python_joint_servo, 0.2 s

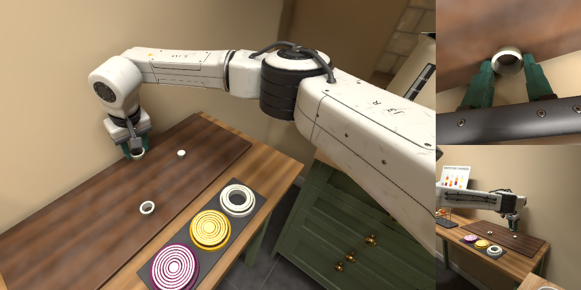R joints 28 85 -93 59 -100 75 -147, 983 55 38, 20 0 -98, 0 100 0, 41. Torso joints 383. Base. Camera 507 143 459, 56 -45 -69, -63 -78 0
arm.servo_j([0.487, 1.476, -1.623, 1.037, -1.737, 1.304, -2.570])
arm.gripper.move(0.041)
torso.move(0.383)
base.move(0.000, 0.000, 0.000)

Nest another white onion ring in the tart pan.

arm.servo_j([0.494, 1.496, -1.616, 1.052, -1.727, 1.322, -2.561])
arm.gripper.move(0.038)
